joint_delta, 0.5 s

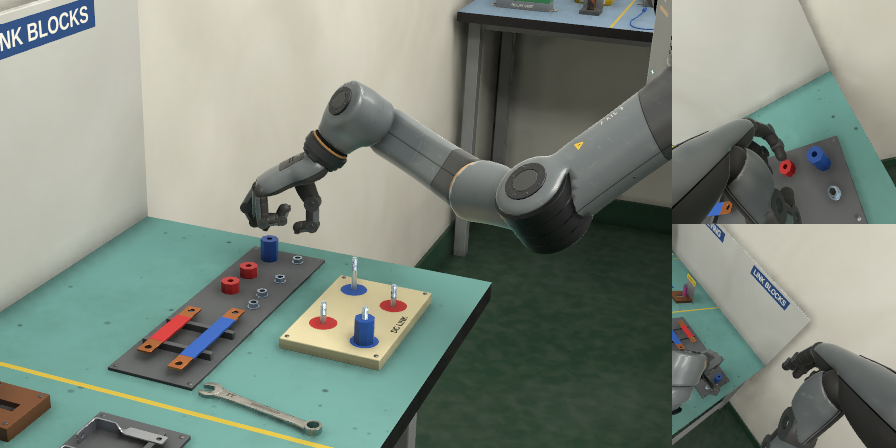R joints 74 71 -28 109 -103 103 -132, 495 -156 453, 0 0 -100, 100 0 0, 96, tips 17 -13 122, 29 106 124, 6 107 125, -18 107 121. L joints 46 21 -56 83 15 -76 68, 649 10 67, 1 0 -100, -100 -8 -1, 19, tips 17 -21 107, 26 -71 109, 6 -43 74, -13 -40 66. Torso joints 723. Camera 445 1500 719, 8 -92 -39, -100 -9 2

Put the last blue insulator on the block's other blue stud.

L548421479357507566495499t500501500i499500500m500500500r500500500
